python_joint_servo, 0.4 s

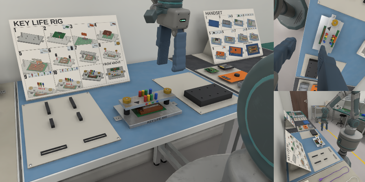R joints -6 14 120 1 43 74, 475 48 194, 4 2 -100, 93 36 4, 60. Torso joints 172. Base. Camera -105 198 396, 88 -11 -45, -12 -99 2
arm.servo_j([-0.100, 0.253, 2.094, 0.018, 0.752, 1.291])
arm.gripper.move(0.060)
torso.move(0.172)
base.move(0.000, 0.000, 0.000)

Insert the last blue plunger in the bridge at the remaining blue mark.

finish()
